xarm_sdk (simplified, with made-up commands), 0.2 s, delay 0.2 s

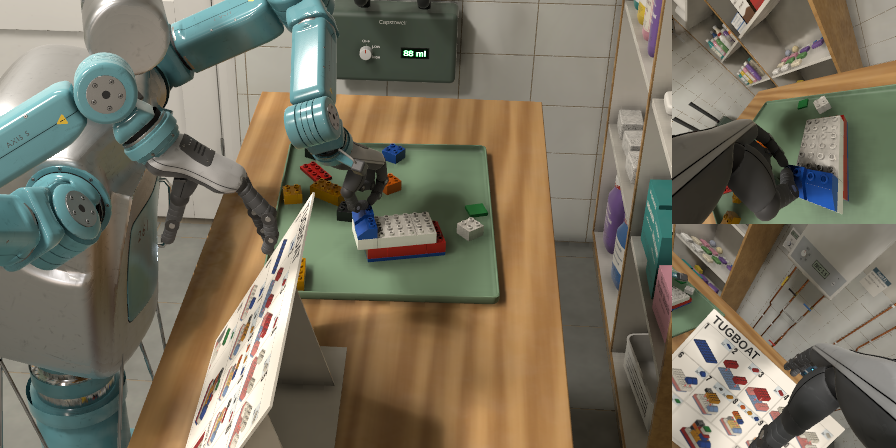R 370 -392 320, 0 0 -100, 100 0 0, 96, tips 15 -12 123, 21 106 124, 4 106 125. L 508 81 71, 4 -2 -100, -52 -86 -1, 0, tips 18 -36 106, 19 -55 108, 6 -45 63. Base. Camera 620 -1457 1036, -9 84 -54, 100 10 -1
right.set_servo_cartesian([369.6, -391.6, 320.4, 180.0, 0.0, 90.1])
right.set_gripper_position(850)
right.move_thumb(15.0, -12.0, 123.1)
right.move_index(21.2, 105.6, 124.3)
right.move_middle(4.0, 106.3, 125.3)
left.set_servo_cartesian([507.9, 80.8, 71.4, -179.7, -2.3, -31.0])
left.set_gripper_position(0)
left.move_thumb(17.8, -35.9, 106.2)
left.move_index(19.3, -55.5, 107.8)
left.move_middle(6.3, -44.8, 63.2)
base.move(0.0, 0.0, 0.0)

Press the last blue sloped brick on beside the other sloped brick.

left.set_servo_cartesian([507.9, 80.9, 67.4, -179.7, -2.3, -31.0])
left.move_thumb(18.8, -41.8, 103.3)
left.move_index(20.0, -50.5, 104.9)
left.move_middle(6.3, -45.0, 63.8)
base.move(0.0, 0.2, 0.0)
